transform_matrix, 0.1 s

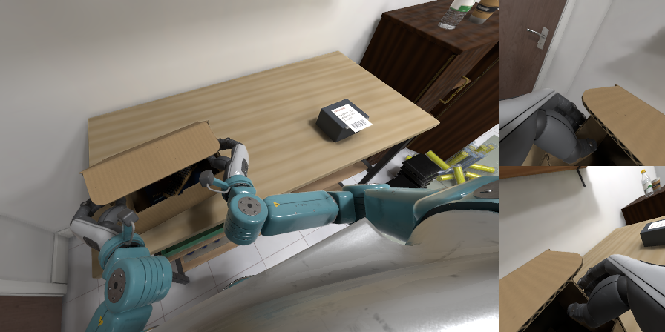R 461 -79 139, 83 43 -36, 46 -89 0, 15, tips 16 33 124, 22 65 126, 5 62 126. L 434 163 140, 90 -23 -36, -24 -97 0, 15, tips 16 -32 124, 21 -63 125, 4 -61 125. Base. Camera 139 -30 534, 50 -24 -83, -42 -91 0
right matrix: 0.321 0.461 0.828 0.461 0.166 -0.888 0.430 -0.079 0.933 -0.001 -0.361 0.139; gripper: 0.015; thumb: 0.016 0.033 0.124; index: 0.022 0.065 0.126; middle: 0.005 0.062 0.126
left matrix: 0.351 -0.244 0.904 0.434 -0.087 -0.970 -0.228 0.163 0.932 0.001 -0.362 0.140; gripper: 0.015; thumb: 0.016 -0.032 0.124; index: 0.021 -0.063 0.125; middle: 0.004 -0.061 0.125
base: 0.000 0.000 0.000

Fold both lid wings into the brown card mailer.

right matrix: 0.311 0.491 0.814 0.446 0.188 -0.871 0.454 -0.085 0.932 0.012 -0.363 0.145; gripper: 0.050; thumb: 0.015 0.014 0.124; index: 0.021 0.088 0.124; middle: 0.005 0.084 0.124
left matrix: 0.345 -0.270 0.899 0.419 -0.104 -0.963 -0.249 0.164 0.933 -0.007 -0.360 0.145; gripper: 0.051; thumb: 0.015 -0.013 0.124; index: 0.021 -0.087 0.123; middle: 0.005 -0.085 0.124
